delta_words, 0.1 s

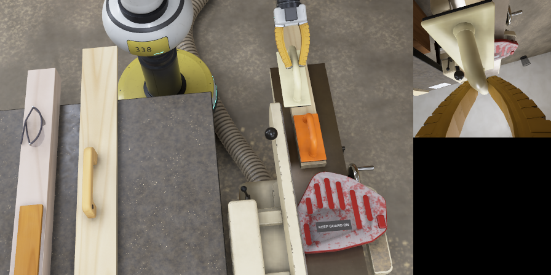R 183 1276 848, 10 55 -83, 99 -8 6, 17. Camera 2349, -5 90 44, 100 5 0

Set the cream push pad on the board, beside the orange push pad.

R right 23 down 36 away 31 ccw 1 close 7
